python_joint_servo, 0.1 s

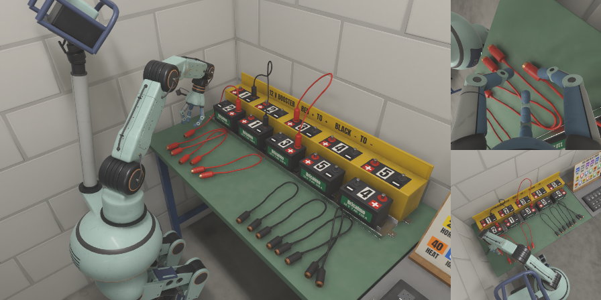R joints -28 33 73 6 89 24, 395 264 76, -46 -3 -89, 88 6 -46, 46, tips 0 -31 146, 26 15 146, -27 16 146. Torso joints 126. Base. Camera -265 -962 949, 46 65 -61, 79 -61 -5
arm.servo_j([-0.493, 0.570, 1.275, 0.097, 1.553, 0.412])
arm.gripper.move(0.046)
arm.move_thumb(0.000, -0.031, 0.146)
arm.move_index(0.026, 0.015, 0.146)
arm.move_middle(-0.027, 0.016, 0.146)
torso.move(0.126)
base.move(0.000, 0.000, 0.000)

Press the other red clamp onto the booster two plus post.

arm.servo_j([-0.466, 0.688, 1.087, 0.135, 1.734, 0.398])
arm.gripper.move(0.038)
arm.move_thumb(0.000, -0.027, 0.145)
arm.move_index(0.020, 0.011, 0.144)
arm.move_middle(-0.022, 0.013, 0.145)
